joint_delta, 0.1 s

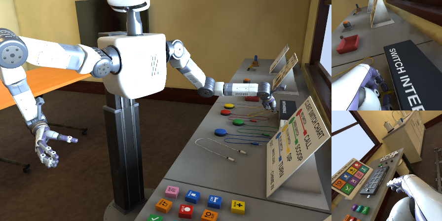R joints -24 111 -88 128 95 98 67, 207 -468 195, 81 50 -31, 52 -86 -5, 96, tips 15 -12 123, 21 106 124, 4 106 125, -13 107 122, -28 104 102. L joints 8 43 15 70 -3 -76 107, 441 740 31, 36 21 -91, 49 -87 0, 0, tips 16 -36 106, 18 -56 108, 7 -45 63, -10 -43 56, -22 -42 51. Torso joints 700. Base. Camera 1021 -787 620, -66 66 -35, 71 70 -3

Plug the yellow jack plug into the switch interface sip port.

R501502502503502497498500 L530501485469494512498500t504480487i505520485m500500500r500500501l500500500 B500500500
